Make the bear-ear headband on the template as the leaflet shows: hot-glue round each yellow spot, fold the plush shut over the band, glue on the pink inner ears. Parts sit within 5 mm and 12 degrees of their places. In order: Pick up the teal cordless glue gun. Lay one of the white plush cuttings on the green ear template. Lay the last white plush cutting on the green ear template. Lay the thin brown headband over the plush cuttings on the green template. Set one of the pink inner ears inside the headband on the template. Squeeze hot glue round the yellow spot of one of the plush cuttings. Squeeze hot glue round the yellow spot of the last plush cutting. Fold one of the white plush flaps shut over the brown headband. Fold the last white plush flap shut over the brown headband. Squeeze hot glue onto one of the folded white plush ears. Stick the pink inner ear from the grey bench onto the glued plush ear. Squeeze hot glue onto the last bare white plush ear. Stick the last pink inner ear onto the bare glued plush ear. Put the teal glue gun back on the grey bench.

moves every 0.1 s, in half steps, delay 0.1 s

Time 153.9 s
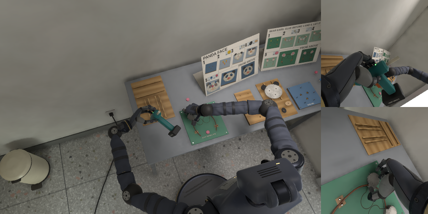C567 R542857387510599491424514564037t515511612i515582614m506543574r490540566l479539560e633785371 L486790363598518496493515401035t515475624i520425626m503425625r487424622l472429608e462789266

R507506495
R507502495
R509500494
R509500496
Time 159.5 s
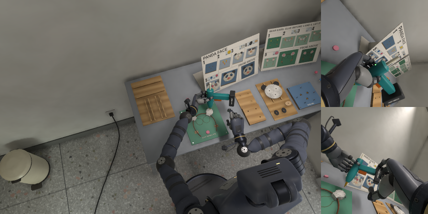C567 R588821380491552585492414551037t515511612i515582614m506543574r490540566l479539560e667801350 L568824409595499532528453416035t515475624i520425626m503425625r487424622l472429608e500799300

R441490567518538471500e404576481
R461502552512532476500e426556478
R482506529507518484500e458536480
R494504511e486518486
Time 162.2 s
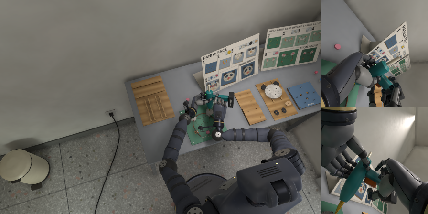C567 R581828405524539589486411543041t515508618i515585619m506543574r490540566l479539560e652816343 L567828408595496531526454415036t515476624i522426626m504425625r487424622l472429609e503804298

R502502506
hold
hold
Lt506460482
hold
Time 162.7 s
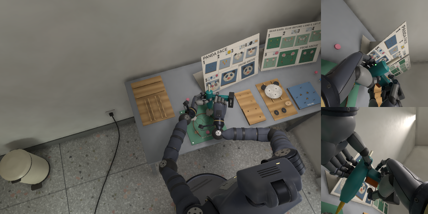C567 R581828406524539589486411543041t515508618i515585619m506543574r490540566l479539560e652816343 L567828408595496531526454415036t515476624i522426626m504425625r487424622l472429609e503804298

Rt500502497i500496494
R499502498t501512489i501489489
R499504498501500502500i501489490 L500500500
Rt501510493i501494497
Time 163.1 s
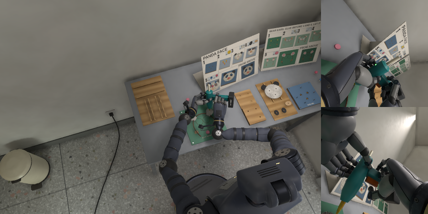C567 R581829406524539589486411543028t516517609i516578610m506543574r490540566l479539560e652816343 L567828408595496531526454415036t515476624i522426626m504425625r487424621l473429608e503804298

R499502498t499499502i500498500 L500500500
R499504498t500509502i502488497m500500498r500500498l500500498 L500502500
Rt501520498i503478492m500500497r500500497l501500497
Rt502525494i504476490m500500497 L502500499
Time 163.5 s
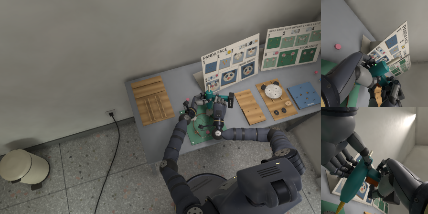C567 R581829406524539589487411543021t516522610i516574609m506543572r490540564l479539558e652816343 L567829408595496531526454415036t514476624i522426626m504425625r487424621l472428608e504805298

Rt502520491i505477486m500500497r500500497l501501497 L500498500
R500500500t502519488m500500497r500500497 L500498500
Ri504478487m500500497l500500498 L502500499
R497500499i503479488m500500497r499500497l500500498 L503498501
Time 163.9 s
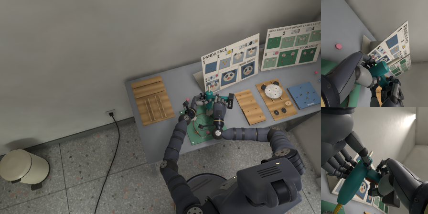C567 R581829407524539589487411543020t517522608i517571608m506544568r491540561l479540555e652816343 L567830408595496531526454415036t515476624i522426626m504425625r487424621l473428608e504805297

Rt501518492i503483491m500500497l500500498
Rt501515494i503486493m500500497r500501497l500501498
Rt500512494i502488494m500500497l500501498
R500498496t500509496i502491496m500500497r500501498l500501498
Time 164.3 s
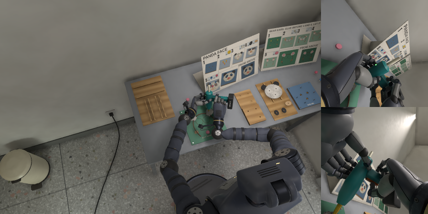C567 R581829407524539589487411543021t517522608i517571608m506544565r490541558l479540553e652816343 L567830408595496531526454415036t515476624i522426626m504425625r487424621l473428608e504805297

R507498495t499508496i501492496r499501498 L511496500
R514500497t499507497i501493497m500500498l500501499 L518496501
R513500501i501494497r500502499 L517496504t507459482m500510497l500503500e506490509
R508498503t500506498 L512496508
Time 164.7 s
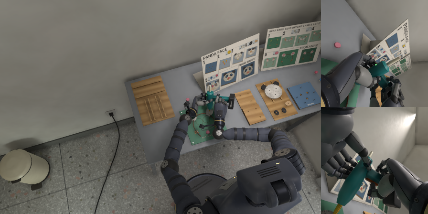C567 R583829407524539589487411543021t517522607i517571608m506545564r490542556l478542551e654815343 L569830408595496531526454415036t515476624i522426626m504425625r487424621l473428608e505805298

R502498506t501510497i502490497m500500499 L504496511
R499500507 L500496511
R494500507 L497496510
R493498505 L497496508e499490509
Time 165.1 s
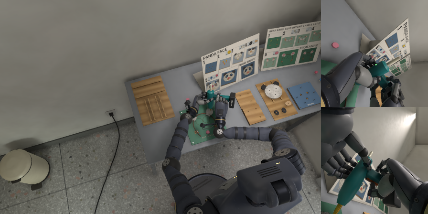C567 R584829409524539589487411543021t517522607i517571608m506545563r490543556l478542551e654815343 L569830410595496531526454415036t515476624i522426626m504425625r487424621l473429608e507804300

R490498502t500509497 L493496505e496490506
R488498498i501491496 L493496503e496496501
R489500494t500508497 L493496499e495500498
R490500491t500508498 L493494494e490500496
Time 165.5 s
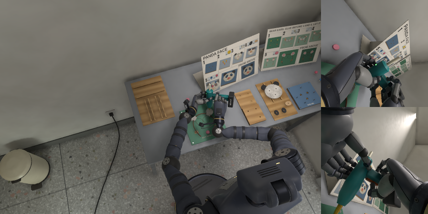C567 R582829410524539589487411543021t517522607i517571608m506545563r490543556l478542551e652815344 L568830411595496531526454415036t515476624i522426626m504425625r487424621l473429608e506803300

R493498488 L497494493e489500494
R497498486 L501496491e489502494
L501496493e494502496
Le499500498
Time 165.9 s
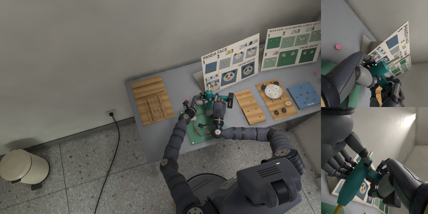C567 R581829408524539589487411543021t517522607i517571608m506545563r490543556l478542551e652816343 L567830409595496531526454415036t515476624i522426626m504425625r487424621l473429608e504803299

R499500496
hold
Rt500506498i501494497
R501502493t500502499i500498499 L504496499
R504504488t500499500i500501500 L507496495
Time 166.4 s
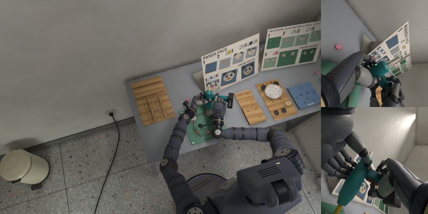C567 R581829408524539589487411543022t517521607i517572608m506545563r490543556l478542551e652816343 L567830409595496531526454415036t515476624i522426626m504425625r487424621l473429608e504803299

R508504488t500498500i500501500 L511496496
R510502492t499497499i500501499 L512494497
R507498495t499497499i500501499 L508492499t507459482i498525492l498502501
R501492497t498492504i499506504m500498504r500498504l501498502 L502490499
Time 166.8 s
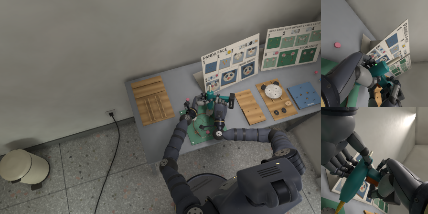C567 R583830406524539589487411543030t516517608i516578609m506545563r490543556l478542551e653816342 L569829408595496531526454415036t516476624i521426626m504425625r487424621l473429609e503803299

R499486498t497492505i499506505m500497506l501498505 L500484500
R499482498t499494504i499505505m500499510r500498507l500499504 L500480500l499500500
R500478500t500499501i500501501m500500507r500500504l500499503 L499478498
R501474497i500498500m500501505r500500502 L499476498
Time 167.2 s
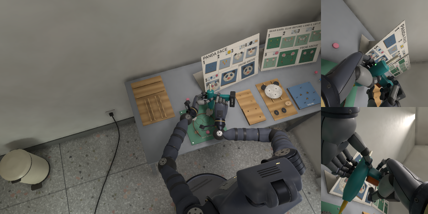C567 R583827406524539589487411543039t514510612i515585614m506543572r490541562l478540556e654815343 L569826408595496531526454415035t517476624i520425626m504425625r487425621l472429609e501800300

R497468482i500498499r500500502l500500502e501494508 L500476500
R490464465t500501500l500500502 L501480497t504460482l501501500
R486462450r500500502 L499482498
R484462440r500500502l501500502e488518481 L496480500
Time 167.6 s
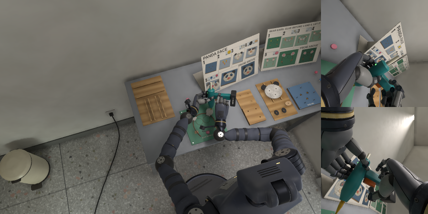C567 R581819400524540589487411543037t515511612i515583614m506543574r490541564l478539558e654815343 L569822408595496532526454415035t516476624i520426626m504425625r487425621l472429609e498797301

R481462432e484534461 L479470502499500496500
R480466430499500498500r500499501e480542450 L457460506499498492500l500503500
R480474439491498495500e479534459 L437444521499496487500
R476484458483496494500e478526466 L427434532496496484500
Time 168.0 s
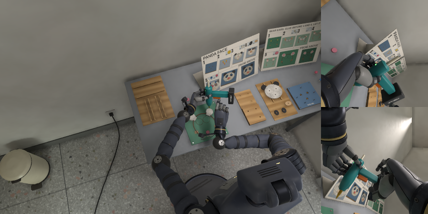C567 R577813386524542588485412546037t515511612i515583614m506543574r490540566l479539559e650822335 L561814411594492533525452416035t516476624i520426626m504425625r487425621l472429609e493793301

R468510496468492491500e474520474 L421424523494498485500l501501500
R463534530458488491500 L420422504491498489500
R457548554452486493500 L417424477493500492500
R453552566453486495500 L417432456494502496500
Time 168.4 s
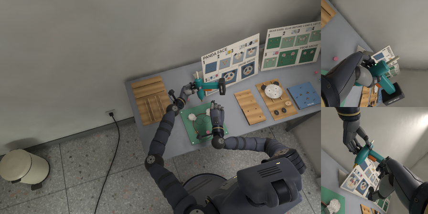C567 R569819389521564574476430567037t515511612i515583614m506543574r490540566l479539559e644824333 L544798412593487535523446419035t516476624i520426626m504425625r487425621l472429609e482783299

R452554573452486500500 L416440441
R449554577452486504500e462484539 L418444436500502504500t503460482l500503500
R446554576451486507500e457480543 L418450432503502507500
R445552576450486509500e453476543 L417450434506504509500
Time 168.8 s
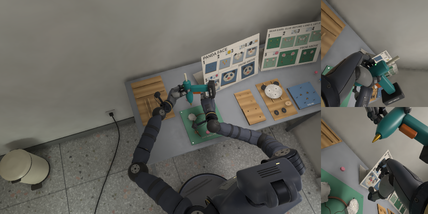C567 R558832404514586549469457585037t515511612i515583614m506543574r490540566l479539559e635822340 L526786399593490534524446419035t516476624i520426626m504425625r487425621l472429609e465773285

R442552571450484514500 L415452439508504510500l501501500
R441552567451484518500 L418454447511504511500e461480436
R443554557452482519500 L436464459508504510500e472480453
R448556547453482521500 L455472475505502507500i501525492l500503499e484488472
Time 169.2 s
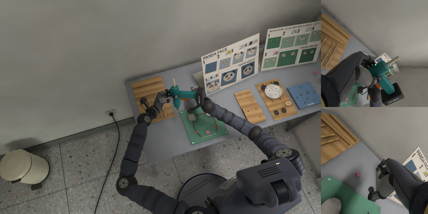C567 R545844417500599516461486591037t515511612i515583614m506543574r490540566l479539559e624816348 L509777388595495532526452416035t515476624i520426626m503425625r487425621l472428609e456768272

R465556531463484519500 L480484489
R481548518474488517500
R495530509486494512500
R499510503
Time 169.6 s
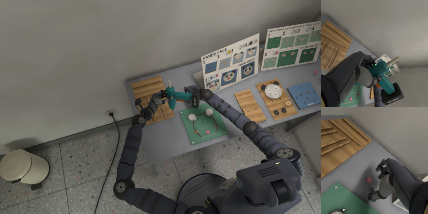C567 R539854421488599494454500589037t515511612i515583614m506543574r490540566l479539559e619812352 L506776386595497531526454415035t515476624i521426625m504425625r487425621l472429609e455767270

R500502500
R500500500500500500500
R500500500
hold
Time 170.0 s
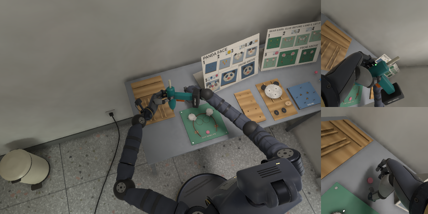C567 R539854421488599494454500589037t515511612i515583614m506543574r490540566l479539559e619812352 L506776386595497531526454415035t515476624i521426625m504425625r487425621l472429609e455767271

R502502499t501504495i501496494
R499516498t501505494i501495494
R499530498t501505495i501495495
R499536498t501504498i501496499
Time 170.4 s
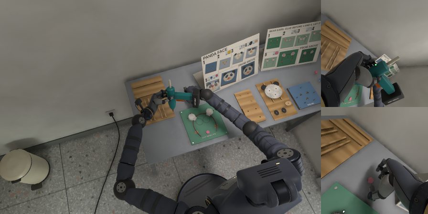C567 R539857421488599494454500589029t516516607i516578608m506543574r490540566l479539559e618813351 L506776386595497531526454415035t515476624i521426625m504425625r487425621l472429609e455767271

R500534500t500503499i500497499
R500528500t501510498i501491497m500500498r500501498l500500498
R501520497t500502500i500498500m500501500r499500500l500500501
R501510497t501506499i501494499m500500498r500500499l500500499
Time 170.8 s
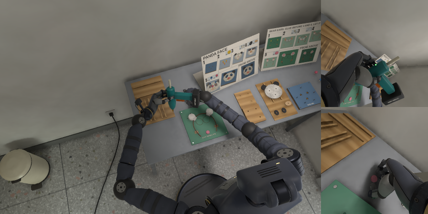C567 R539864421488599494454500589019t516523605i517571606m506543573r490540565l479539558e617814350 L506776386595497531526454415035t515476624i521426625m504425625r487425621l472429609e455767271

R500504500t500496501i499504502m500500501r500500501l500500501
Rr500500501
hold
Rm500500501
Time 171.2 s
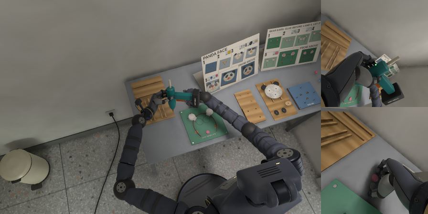C567 R538864421488599494454500589025t516520606i516574608m506543574r490540566l479539559e617814350 L506776386595497531526454415035t515476624i521426625m504425625r487425621l472429609e455767271

hold
Rt501504500i501496500 Lm501509498l501503500
Ri501495500
Ri501495500
Rt500503500i500495500
Ri500495500
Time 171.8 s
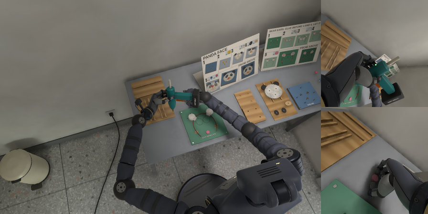C567 R538864421488599494454500589018t517523606i517569608m506543574r490540566l479539559e617814350 L506776386595497531526454415035t515476624i521426625m504425625r487425621l473428609e455767271

Rt500502500i500495500
Rt500503500i500495500
Rt501503500i501495500
Rt501504500i501495500
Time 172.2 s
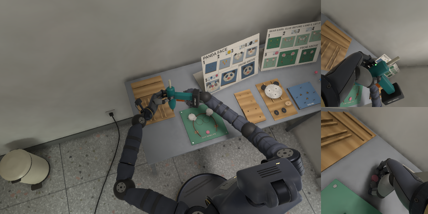C567 R539864421488599494454500589012t517527607i518563608m506543574r490540566l479539559e617814350 L506776386595497531526454415035t515476624i521426625m504425625r487425621l473428609e455767271

Rt500499500i500499500
Rt499501498i500498498m500500499r500500499
Rt500504498i501496497m500500497r500500497l500500498
R499498498t500504498
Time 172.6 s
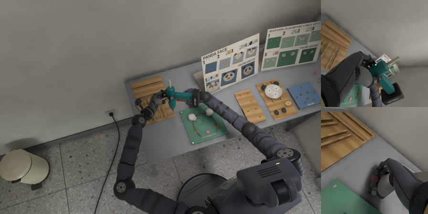C567 R539864421488599494454500589011t517527606i518562608m506543574r490540566l479539559e617814350 L506776386595497531526454415035t515476624i521426625m504425625r487425621l473428609e455767271

R499484498i501495498m500500497r500500497l501500497
R500466496t500504498m500500497r500500497
R511444491500496500500i501493497m500500497l501501498
R525434481498490501500t500505498i501492497m500500497r500500497l500500498
